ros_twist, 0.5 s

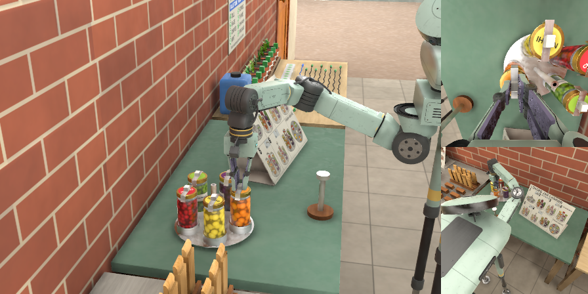R 709 298 156, 1 0 -100, 100 -6 1, 13. Base. Camera 470 1600 848, 20 -89 -40, -98 -22 -1

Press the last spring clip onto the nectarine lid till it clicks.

twist: {linear: {x: 0.000, y: -0.001, z: 0.012}, angular: {x: 0.00, y: 0.00, z: 0.00}}
gripper: {position: 0.000}
cmd_vel: {linear: {x: 0.000, y: 0.000}, angular: {z: 0.000}}
